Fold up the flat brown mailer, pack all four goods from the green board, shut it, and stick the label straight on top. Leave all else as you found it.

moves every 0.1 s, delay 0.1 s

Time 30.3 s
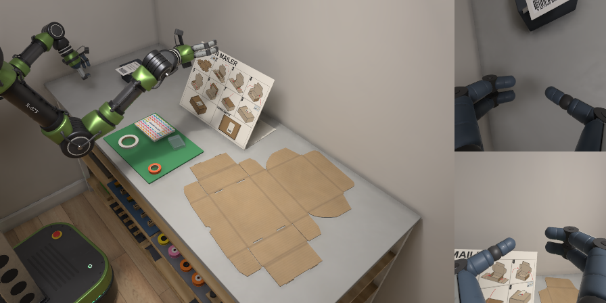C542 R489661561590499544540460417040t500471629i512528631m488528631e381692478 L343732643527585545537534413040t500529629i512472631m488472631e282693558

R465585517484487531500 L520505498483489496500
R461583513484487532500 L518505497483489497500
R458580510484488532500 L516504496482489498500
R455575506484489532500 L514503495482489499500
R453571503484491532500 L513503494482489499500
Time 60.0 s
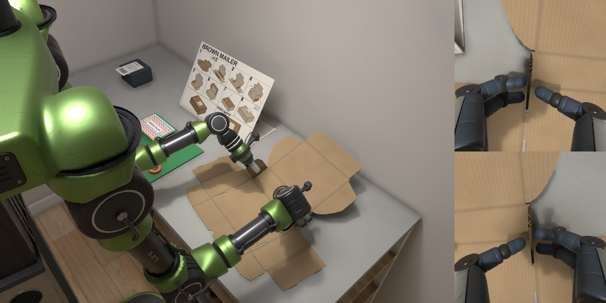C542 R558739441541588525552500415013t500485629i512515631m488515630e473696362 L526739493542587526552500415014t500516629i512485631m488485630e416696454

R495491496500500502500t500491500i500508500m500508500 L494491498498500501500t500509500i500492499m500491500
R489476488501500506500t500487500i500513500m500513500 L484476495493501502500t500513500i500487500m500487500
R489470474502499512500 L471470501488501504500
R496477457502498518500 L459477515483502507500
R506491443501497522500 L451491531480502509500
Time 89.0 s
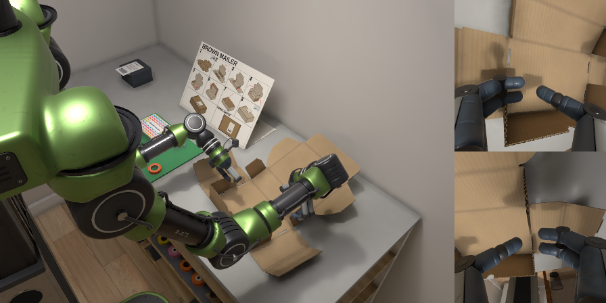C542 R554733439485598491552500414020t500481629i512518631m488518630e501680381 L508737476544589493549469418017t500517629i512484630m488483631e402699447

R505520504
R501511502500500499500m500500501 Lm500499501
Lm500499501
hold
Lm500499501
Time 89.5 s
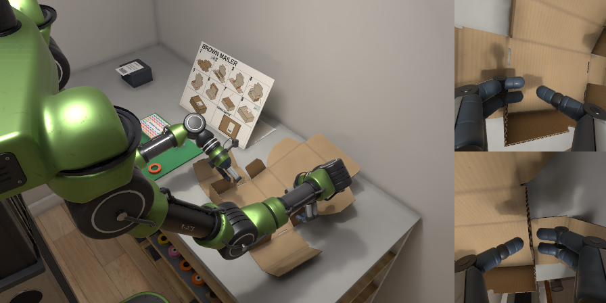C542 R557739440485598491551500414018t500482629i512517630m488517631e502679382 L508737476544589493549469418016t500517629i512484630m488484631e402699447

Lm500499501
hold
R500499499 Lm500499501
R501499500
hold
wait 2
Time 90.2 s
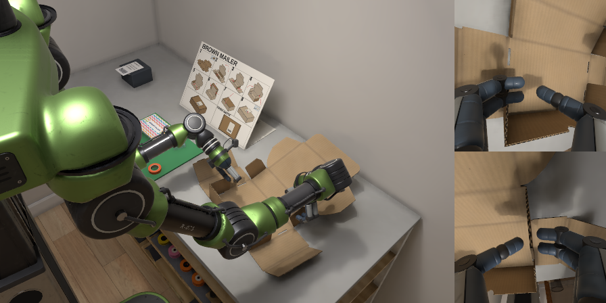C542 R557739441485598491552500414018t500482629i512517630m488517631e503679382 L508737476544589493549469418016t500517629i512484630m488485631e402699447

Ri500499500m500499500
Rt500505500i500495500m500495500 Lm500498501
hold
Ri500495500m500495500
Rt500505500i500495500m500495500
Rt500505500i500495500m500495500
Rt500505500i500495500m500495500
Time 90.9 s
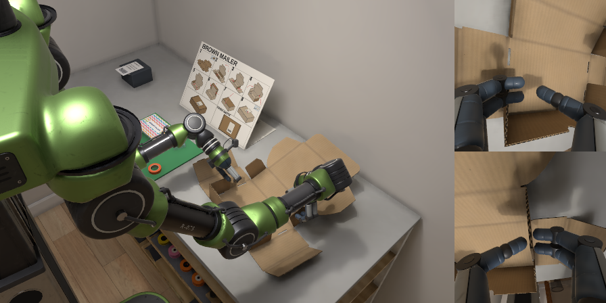C542 R557739441485598491551500414005t500488629i512511631m488511631e503679382 L508737476544589493549469418016t500517629i512484630m488485631e402699447

Rt500505500i500495500m500495500
Rt500501500i500499500m500499500 Lm500497501
Rt500507494i500495496m500494496
Rt500514488i500489492m500489492
Rt500518485i500486490m500486490
Rt500516487i500487492
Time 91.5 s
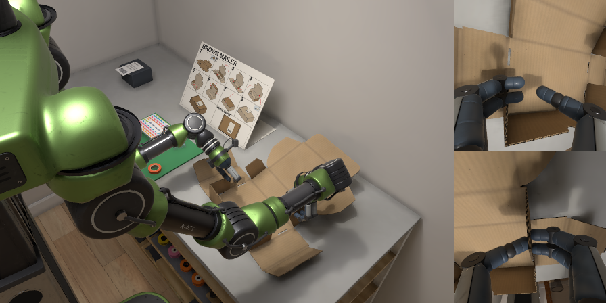C542 R557739441485598491552499414000t500493628i512507630m488507630e503679382 L508737476544589493549469418016t500517629i512484630m488484631e402699447

R498499500503500496500i500486492m500486491 L498502499502498496500
R497499500507500489500 L498503500506496490500
R493499498510501483500 L498503500507495488500
R490499496511501480500 Lm500498501
R487499494511502478500
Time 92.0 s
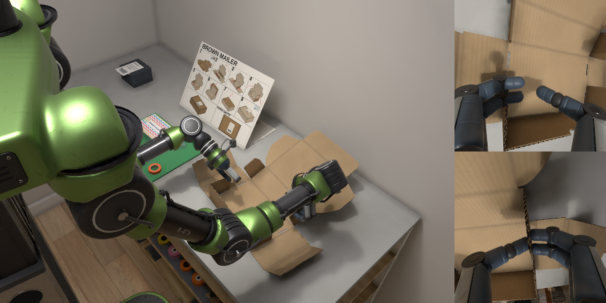C542 R557739440497600497551499414000t500493628i512507630m488508630e494686377 L509737476553585500549469418016t500517629i512484630m488484630e397699444

R486500494511502478500
R486501494511502477500
R485501493511502477500 Lm500498502
R484503492512502478500
R484504492513502478500
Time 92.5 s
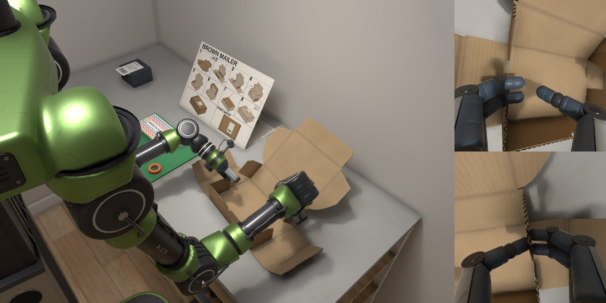C542 R552740439529595511549496413000t500493628i512507630m488507630e474696364 L508737476554584501549470418015t500517629i512484630m488485630e396699443

R484506491513501479500 Lm500497503
R484508491513501480500
R484510491512500482500 Lm500496503
R485513491511500484500 L499502499
R486516491510501487500
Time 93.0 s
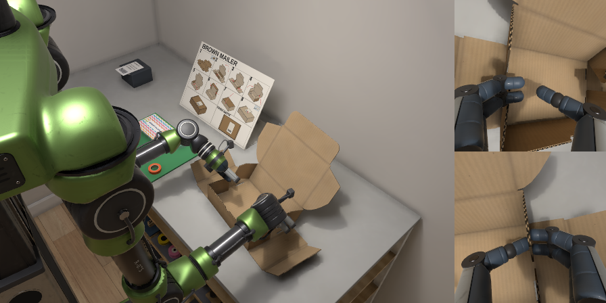C542 R547742436553581526547497412000t500493628i512506630m488507630e456699351 L508738476554584501549469419016t500517629i512484630m488484632e396699443

R486518491508501491500
R489517492 Lm500498501
R493512495503500498500 Lm500498500
Rt500515489i500487491
hold
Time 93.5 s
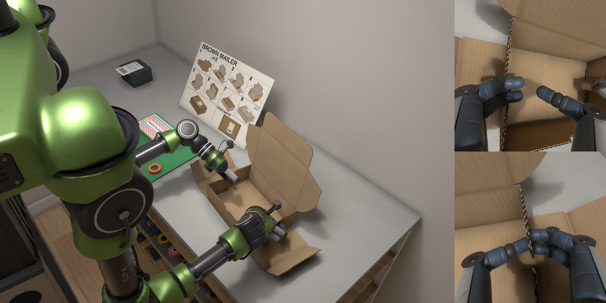C542 R543747433562571532546499411000t500493627i512507629m488508630e450699346 L508738476554584501549469419016t500517629i512484630m488483631e396699443

hold
L499501499499500501500
L497502498496501506500m500499500
L496503498493503511500
R498504499 L497504498490505515500
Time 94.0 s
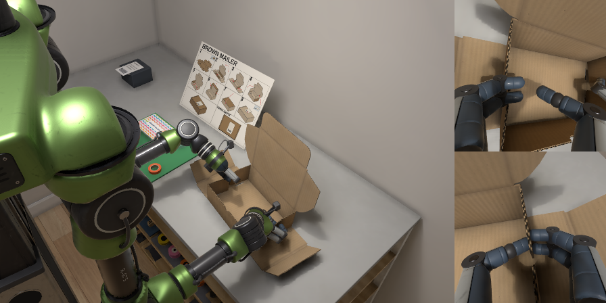C542 R543747433563571532546500411000t500493627i512507629m488508630e449699346 L508738476552585499550469419016t500517629i512484630m488484630e398699445

L499505500489506517500m500499501
Rt500515490i500487492m500484490 L501506501489506517500
Rt500511493i500490494m500488492 L502506502491506516500
Rt500504498i500496499m500496498 L501505501493504511500m500498502
Rt500499500i500501500m500501500 Li500497503
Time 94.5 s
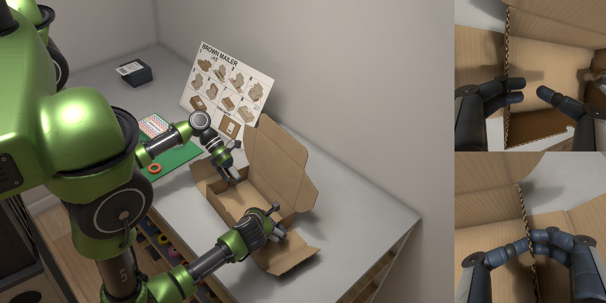C542 R543747433563571532546500411000t500493627i512507629m488508631e449699346 L508739476532594485550469419014t500517629i512487628m488484630e410698452

Rt500498500i500502500m500502500
Rt500497500i500503500m500503500 Li500495504
Rt500496500i500504500m500504499 Li500495504
Rt500492501i500507501m500506500 Li500494504
Rt500494501m500505500 Li500494504
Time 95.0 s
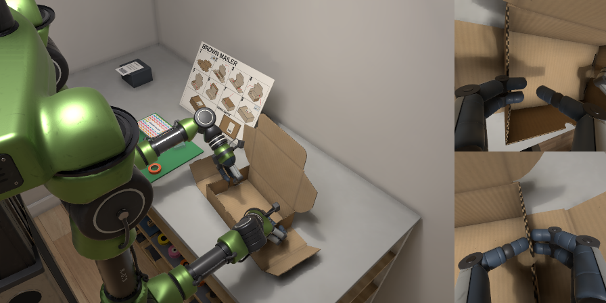C542 R543748433562572532546500411005t500489628i512510629m488512631e449699346 L508739476528594482551470419014t500517629i512487629m488485630e411697453

Rt500496501m500503500 L500505500i500493504
Li500493504
R499497500499499501500t500495501i500505501m500504500 Li500493504
R496486498497496506500t500494501i500506501m500505500 Lm500497502
R492473496494492512500t500496501i500504500m500504500 Li500494504
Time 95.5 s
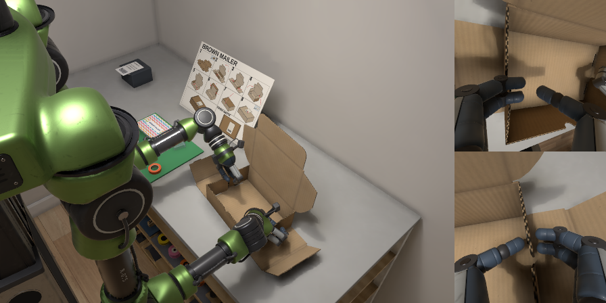C542 R542748433561572532547500412019t500482629i512517631m488517631e450699346 L508739476528594483551470419015t500517629i512485630m488485630e411697453

R491462492494492518500t500491500i500509500m500509500 Li500494504
R492459490495494520500t500492500i500508500m500508500
R495469492497498516500 Li500494504
R497482495
hold
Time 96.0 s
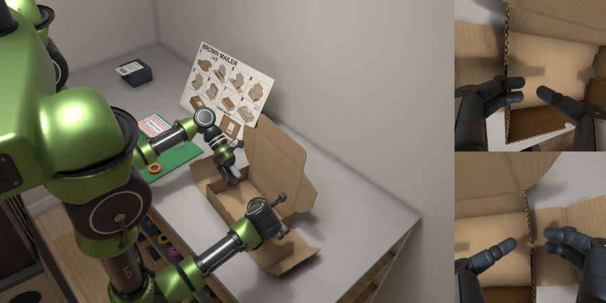C542 R539735430542585532553506415038t500472630i512527631m488527631e455699350 L508739476528594483551470419016t500517629i512485631m488484631e411697453

Li500494504
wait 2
Li500494504
hold
R501501501
hold
Lm500497501
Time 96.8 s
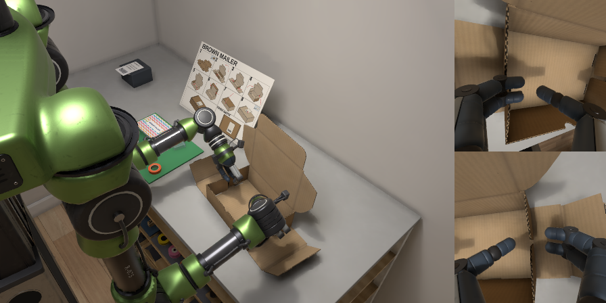C542 R539734430540586531553507415040t500471630i512528631m488528631e455699350 L508739476528594483551470419016t500517629i512484631m488484631e411697453

R500500501 Li500494503
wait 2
Rt500498502i500502502m500502502
Rt500488511i500512510m500512510 Li500495503
Rt500471516i500528516m500528516
Rt500461514i500535514m500535514
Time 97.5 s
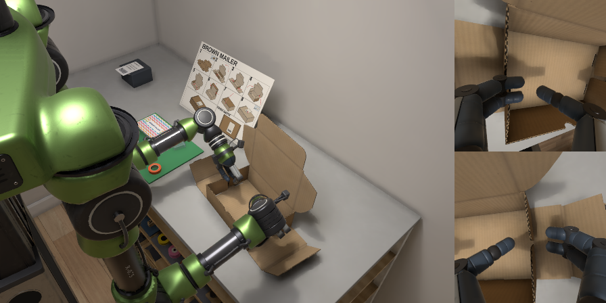C542 R539734430540586531553507415053t500464636i512535637m488535637e455699350 L508739476528594483551470419016t500517629i512484631m488484631e411697453

Rt500467506i500530507m500530507
Lm500498502
Rt500492499i500510499m500510499
Rt500497499
hold
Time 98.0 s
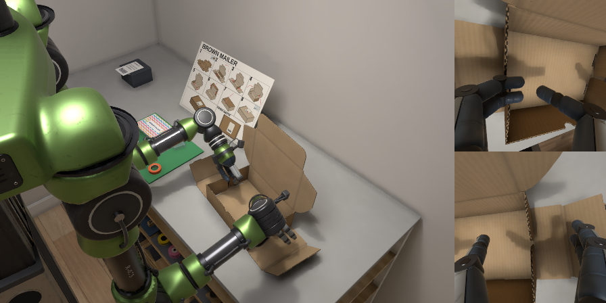C542 R539734430540586531553507415126t500426646i512572647m488572647e455699350 L508739476528594483551470419016t500517629i512484631m488484631e411697453

R503499495500500502500t500508500i500492500m500492500 L501506500498501501500m500498501
R509496487500499504500t500512500i500488500m500489500 L501506500497501503500i500496502
R516494478500499505500t500512500m500490499 L501506500496501504500
R521494471500499506500t500510499i500491499m500491499 L501506500495501505500
R523494467500499506500t500511499i500490499m500490499 L501506500495501505500
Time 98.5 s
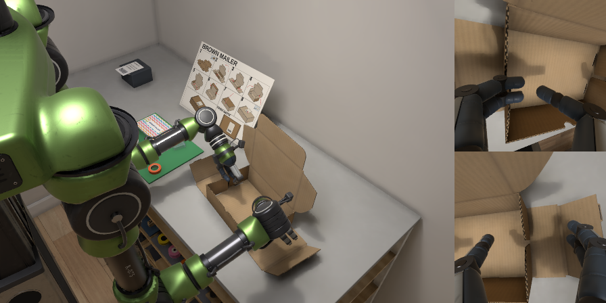C542 R542733426536588532553509416108t500437646i512562647m488562647e458699351 L508739476526595481552470420016t500517629i512484631m488484630e413697454

R523494466500499507500t500511500i500490500m500489500 L500506500495500505500
R523494466499499507500t500512500i500489500m500488500 L500506500496500504500i500495503
R523495467499500507500t500513500i500488500m500488500
R524496467499500507500t500512500i500489500m500488500
R524498468499500507500t500512500i500488500m500488500 Lm500497502
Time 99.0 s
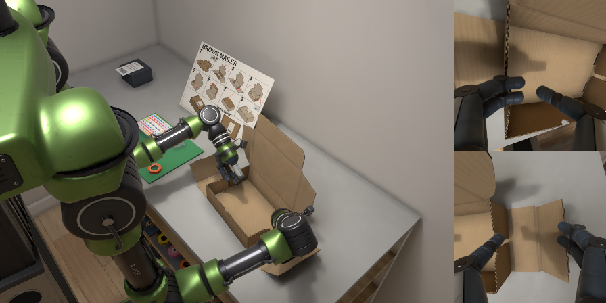C542 R551731412527591532553514416074t500455645i512545647m488545647e466699353 L508739476520595478554470421015t500517629i512485630m488485630e415696455

R524500469499499507500t500512500i500488500m500488500
R524502470499499507500t500505500i500489500m500495500
R524505471500499507500t500505500i500495500m500495500 Li500495504
R523508473500499507500t500503500
R522510475500499507500t500513497i500492498m500490498
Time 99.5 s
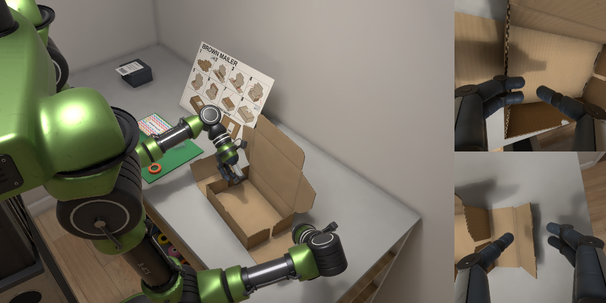C542 R561731399518593533552519417049t500467646i512532647m488534647e477696353 L508739476520595478554470421015t500517629i512484630m488484630e415696455

R521511478499498507500t500503499i500496499m500497499
R520513481499498507500t500498500i500499500m500499500
R518516484500499508500i500503501
R515517488500499507500m500502501
R509517493500499506500
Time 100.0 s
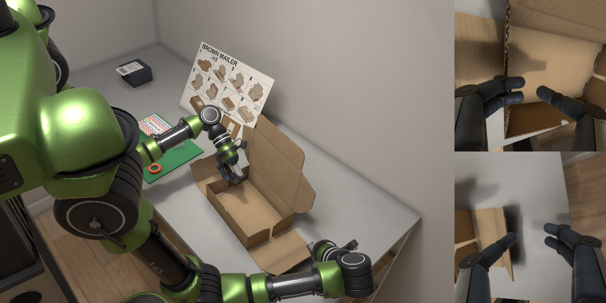C542 R569737391507594533552525418044t500469645i512530646m488530646e489692352 L508739476520595478554470421015t500517629i512485631m488484630e415696455

R504516498501499504500
R500515503501499504500
R497515505501500503500 Lm500496502
R496515507501500503500 Li500494503
R495512509
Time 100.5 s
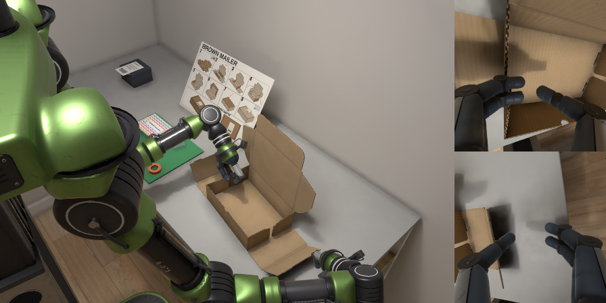C542 R570744390501594534551529419045t500468645i512530647m488530647e493691352 L508739476520595478554470421015t500517629i512485631m488484630e415696455

R493505512
R490497515501500501500
R488490518 Li500495503
R486489521503500502500
R485492523504500503500
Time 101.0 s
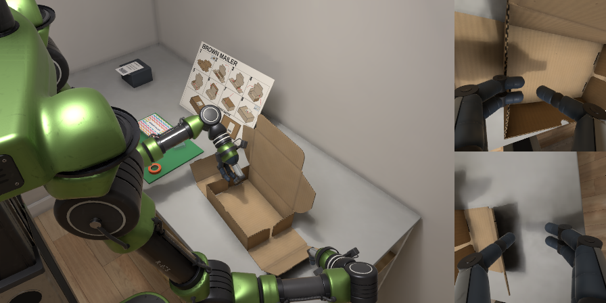C542 R567744396499593536550531419045t500468645i512530647m488530647e490692353 L508739476520595478554470421016t500517629i512484631m488484631e415696455

R485500523505500503500 Lm500497503
R486508521505499503500t500500501
R488513519505499503500
R489516516505500503500 Lm500497502
R491512514507501503500t500499500
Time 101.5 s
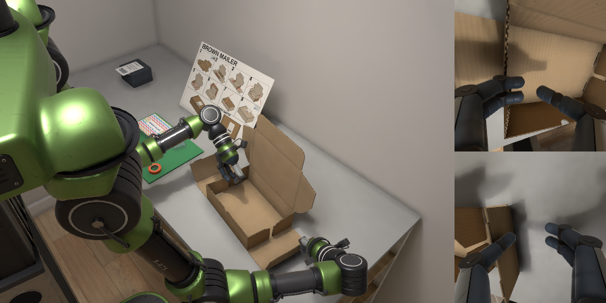C542 R562745404495591542549539422044t500469646i512530647m488530647e488693354 L508739476520595478554470421016t500517629i512484631m488484631e415696455

R491504513510502504500 Li500496503
R492497512514502504500t500498500i500501500
R491493512518503504500 Li500496502
R489490514521505504500t500496500i500502500m500502500
R488487516522507504500t500495500
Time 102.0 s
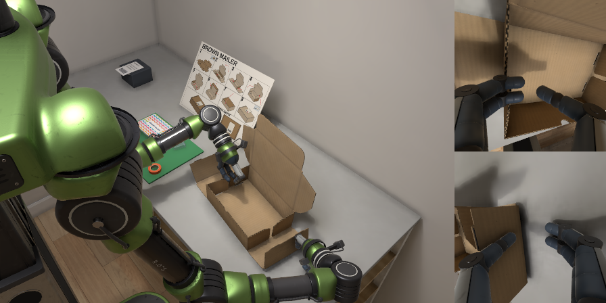C542 R558746409491582557545555429044t500470645i512531647m488530647e487693353 L508739476520595478554470421016t500517629i512484631m488484631e415696455

R485484520523508504500t500493501 L499506500
R482483525523508504500t500493501 Lm500496501
R479484529522509503500t500493501i500501500m500501500
R478487531520510501500
R478490530515512498500t500496500i500502500m500502500
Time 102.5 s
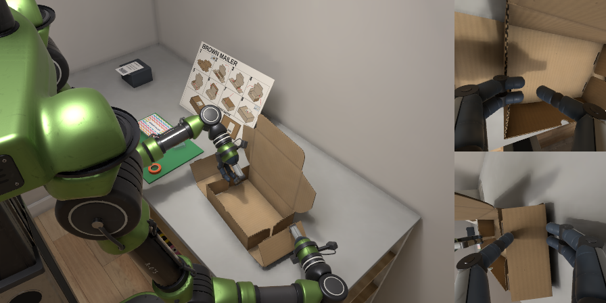C542 R552739419495560580534576445052t500464646i512532647m488533647e477696353 L508739476520595478554470421016t500517629i512484631m488484630e415696455

R478492530508512494500t500501500i500501500 Li500497502
R478493529501512489500i500502500 L498502499499501500500
R478495527496512485500i500501500 Li500500501m500501499
R480497523493512482500t500502500 Li500503498m500503499
R483499519492513480500
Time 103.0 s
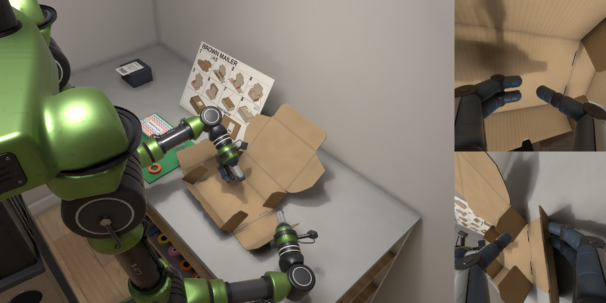C542 R544737431516554583535575444054t500463646i512534647m488535647e459699351 L508740476520595476553469421019t500517629i512481633m488481631e415696456

R488500513494511483500 Li500503498
R492500507497507489500
hold
hold
R499500500
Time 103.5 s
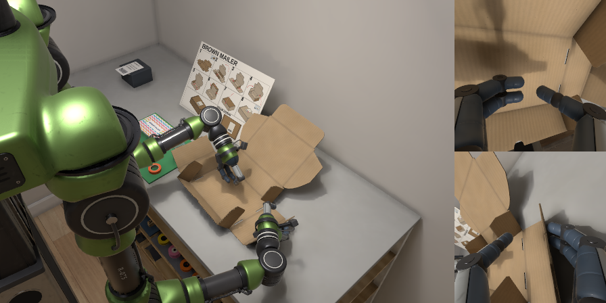C542 R541737435535555576540564435053t500464646i512534647m488535647e451699348 L508740476520595476553469421016t500517629i512484631m488484631e415696456

hold
Rm500499500
hold
L500500500
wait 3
R499501499497497502500t500505500i500496500 L497503502502499501500
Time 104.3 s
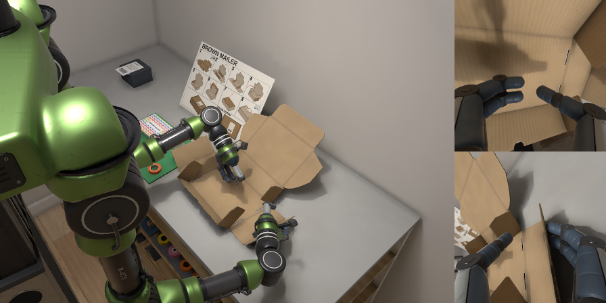C542 R541737435535555576540565435053t500465646i512534647m488535647e451699348 L508741476520595476553469421016t500517629i512484631m488484631e415696456

R499502498494495503500t500513500i500488500m500499500 L494508503503499502500
R499502497492493504500i500488500m500499500 L492511504505499503500
R499502497491492505500t500512499i500492500m500501500 L492512505505499503500
R500502497490492505500t500503498i500499499m500495499 L492512505506499503500
R500503497490492506500t500509495i500494497m500487498 L492512505506499502500
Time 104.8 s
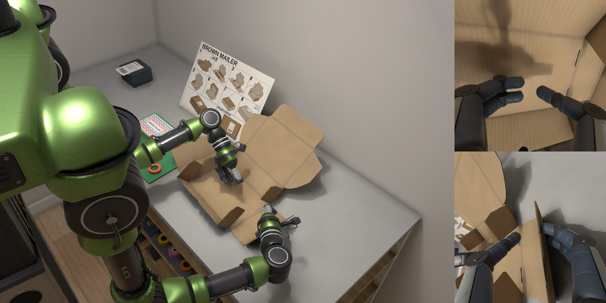C542 R541738434525564573543560433033t500479645i512524647m488534646e455699350 L506745478517597482555476420016t500517629i512484631m488484631e414697455

R500503497490492506500t500522490i500482493m500475494 L491513504506499502500
R499503497491492506500t500523490i500480493m500477494 L491512505506499503500
R499503496491492505500i500484495m500484495 L493511504505499503500
R499503496491492505500t500509497i500489497m500489497 L494511503504499502500
R499503497491492505500t500504500i500493499m500495500 L495510502503499501500
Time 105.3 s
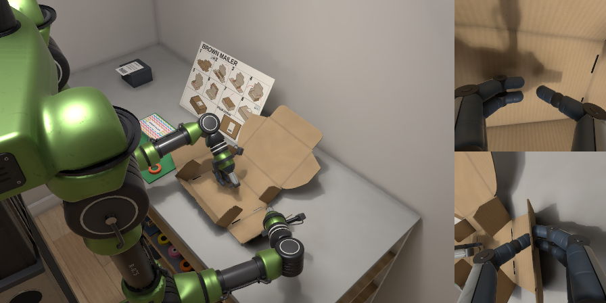C542 R540740433511574566546555430000t500496638i512511642m488512642e462699352 L503750480513599489557484419016t500517629i512484631m488484631e412697453

R500502497491492505500t500500502i500496500m500500501 L496510502502499501500
R500503497490492505500t500498503i500497501m500502502 L497508501
R500503497490492506500t500497503i500499501m500503502 L498507501
R499503498490492506500t500497502i500500501 L499507500
R499503498491493505500t500498502m500502501 L499507500
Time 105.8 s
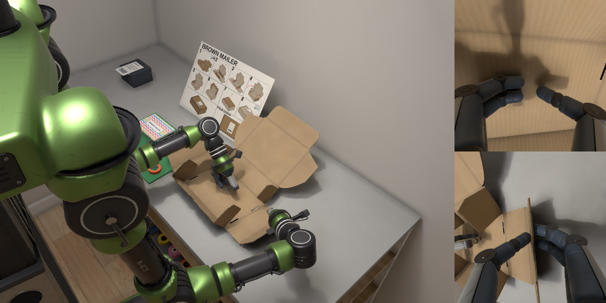C542 R540742432498583556550549429004t500492642i512511645m488514645e470698356 L502753480512599491558486420016t500517629i512484631m488484631e412697453

R499501498494495504500t500497502i500501501m500502501 L499508500
Rt500492502i500504501 L499508500
Rt500490502i500506501m500503501 L499508500
Ri500505501 L499508499
hold
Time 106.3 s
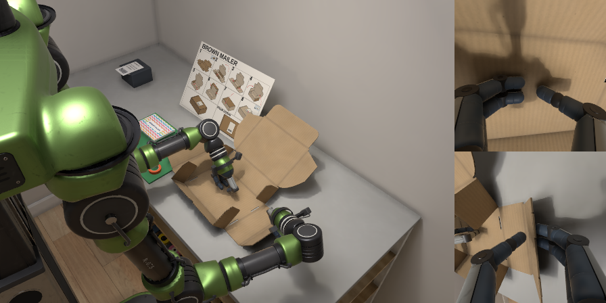C542 R540742431493585551551547428017t500483645i512516646m488517646e473697357 L502755481513599492558486420015t500517629i512485630m488485628e412697453

Rt500504501i500497501m500497501 L500507498500500500500
Rm500496500 Lm500498504
R500500500t500505500i500495500m500495500 Li500498502m500497504
R500500500t500506500i500494500m500495500 Li500498503m500497505
Rt500506500i500494500m500495500
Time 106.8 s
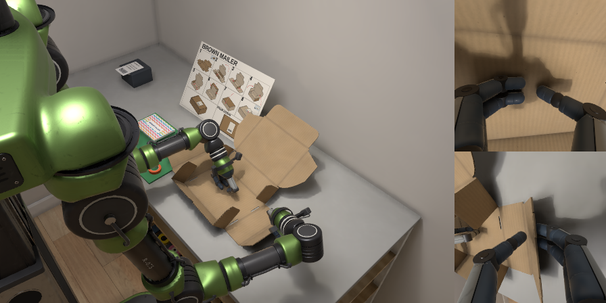C542 R540742431493585551551547428009t500487646i512513647m488513647e473697357 L502755481512599492558487420015t500517629i512485629m488486628e412697453

Rt500506500i500494500m500495500 Li500497503m500496506
Rt500506500i500499500m500495500 Lm500496506
Rt500502499i500500499m500495500 Li500497503m500496506
Rt500505498i500495498m500497499 Li500497503
Rt500514492i500486494m500489494 Lm500495506
Rt500523487i500480491m500483491 Li500497503m500495507
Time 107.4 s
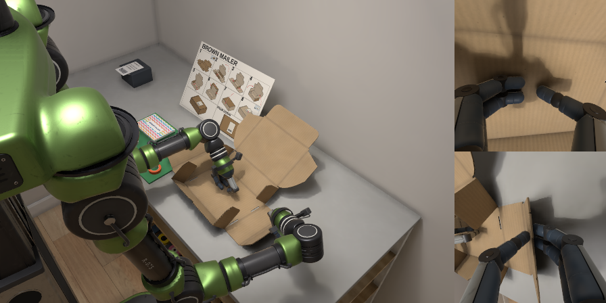C542 R540742431493585551551547428000t500493646i512509647m488508647e473697357 L502755481512599492558487420015t500517629i512485630m488485629e412697453

Rt500526484i500479490m500481490
R500499500t500524485
R499495501499500499500 L499508499m500494507
R498491502498500498500m500481490
R497486504497500497500
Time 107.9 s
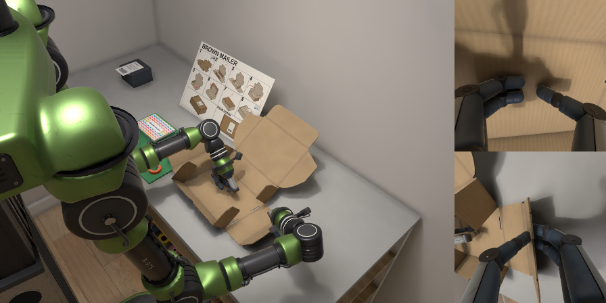C542 R540741431494586551551546428000t500494645i512508646m488508646e473697357 L502755481512599492558487420015t500517629i512485631m488485630e412697453

R496482506495500497500 Li500496502
R493478509493500495500 Lm500493507
R491475512490499493500
R488474517487499490500
R485474520484500488500 Lm500492507
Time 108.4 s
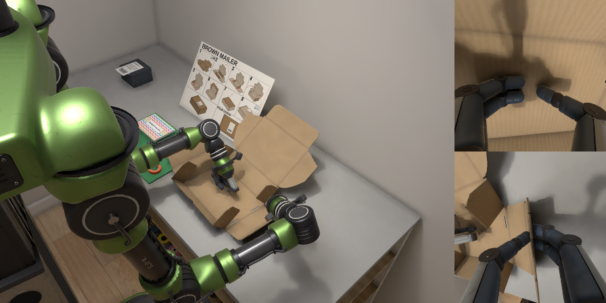C542 R537733435501591541555534424000t500494645i512508646m488508646e471697358 L502755481512599492558487420015t500517629i512485631m488485630e412697453

R485478520485500488500
R487482518486500490500
R488487516488500492500 Lm500492508
R489489515489500492500 Li500496502
R489491515489500492500 Lm500491508
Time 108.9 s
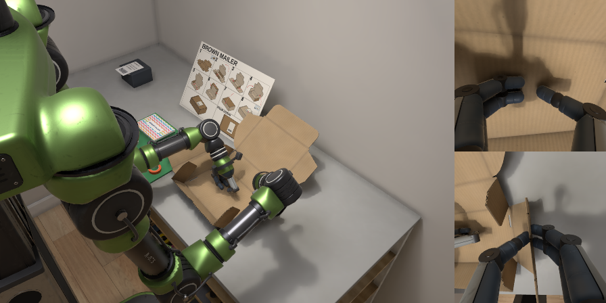C542 R532727442514597522558510419000t500494645i512508646m488508646e470697363 L502755481512599492558487420016t500517629i512484631m488485630e412697453

R489492515489500492500
R489493515489500492500
R488494516489500492500
R486495519487500490500
R484496522484500489500 Li500497501
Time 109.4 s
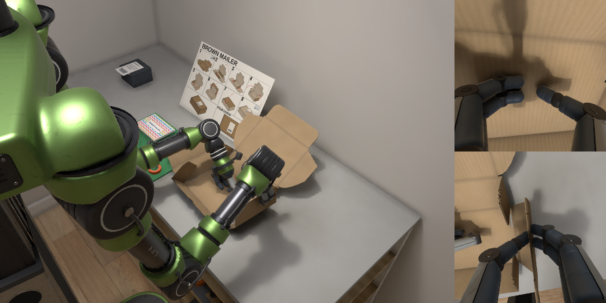C542 R528724447526596506558489419000t500494645i512507646m488508646e471696369 L502755481512599492558487420016t500517629i512483631m488485630e412697453

R483497524482500487500 Lm500490508
R484499522483500488500 Li500498501
R489500516488500491500
R494500509
Lm500489508
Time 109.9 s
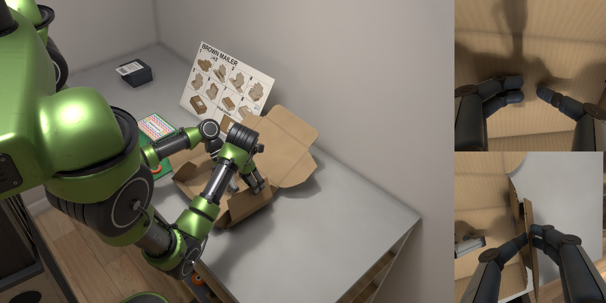C542 R523723454540591486555465424000t500494645i512507646m488508646e470693378 L502755481512599492558487420016t500517629i512483631m488485630e412697453

Li500499501
hold
hold
R498498504500499500500 L499508499496499496500m500488508
R495496507500498500500t500524486i500481491m500480489 L499507499492498493500
R492495510 L498507499489498492500i500500501
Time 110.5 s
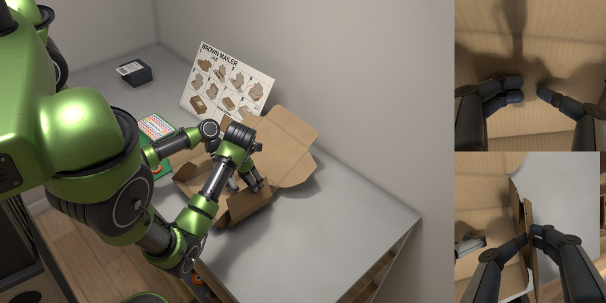C542 R523723455541590486555464424000t500494645i512507646m488508646e470693379 L502755481513599491558485420016t500517629i512483631m488485630e412697454

R492496511499498500500 L498507499489499492500i500501500
R493498509 L499507499492500494500
R495498507 L499508498
R497499504500500500500 Lm500488507
R499499502 L499509498498500498500
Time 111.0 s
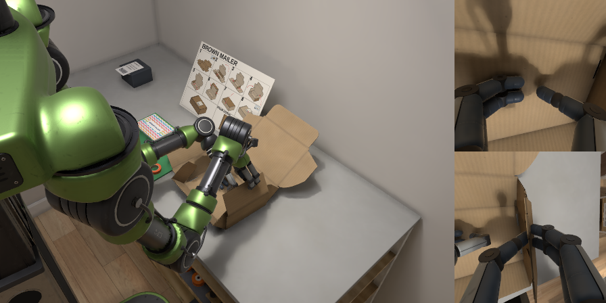C542 R520722459541590486556463426000t500493645i512507646m488508646e470692381 L502754481520596481558473423016t500517629i512484631m488484631e411697454

hold
R501499499
R504498495504500503500
R508498490508500506500
R511498486511500508500
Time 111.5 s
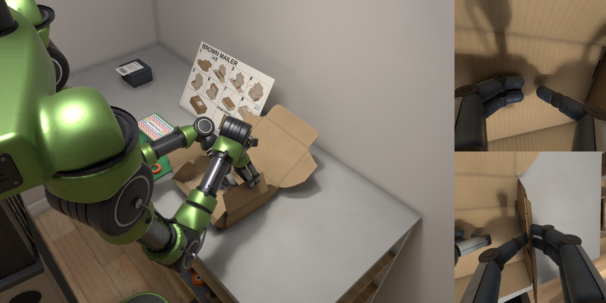C542 R521722458539591489557467425000t500493645i512507646m488508646e470693379 L502754481520596481558472423016t500517629i512484631m488484631e411697454

R512499484512500509500
R513500483513500510500
R514501482514500511500
R515502481514500511500 Lm500488506
R515503481514500511500
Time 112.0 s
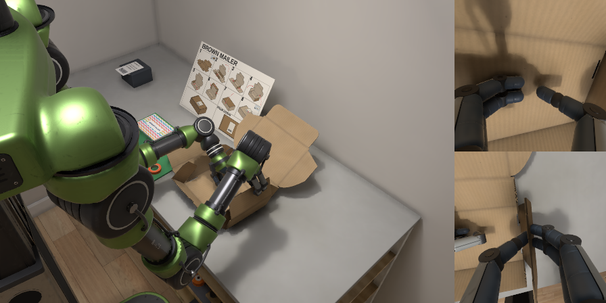C542 R526722451526596506560489420000t500493645i512507646m488508646e471695371 L502754481520596481558472423016t500517629i512484631m488484631e411697454

R514505481514500511500
R514506482513500510500 Lm500489506
R513507483513500510500
R513508483512500510500
R513510483511500509500
